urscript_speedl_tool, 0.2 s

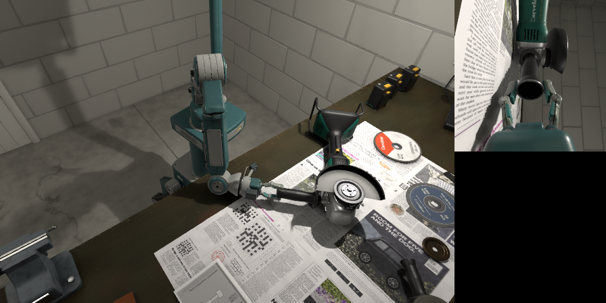R 174 765 539, 98 0 -22, 2 -99 10, 41. Base. Camera 816, 0 73 69, 100 -1 0

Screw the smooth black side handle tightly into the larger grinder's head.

speedl(in_tool([-0.001, 0.000, 0.000, -0.01, 0.00, 0.99]), a=5)
rq_move(136)
set_base([0.000, 0.000, 0.00])
